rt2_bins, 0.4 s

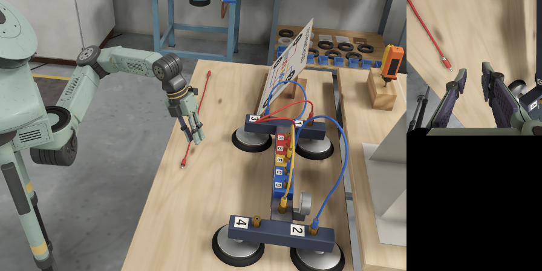R 642 -102 133, 22 -30 -93, 50 -79 37, 27. Base. Camera 182 -1110 1023, 34 70 -62, 90 -43 1

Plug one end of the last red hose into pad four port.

0 117 145 121 149 163 170 197 128 128 128
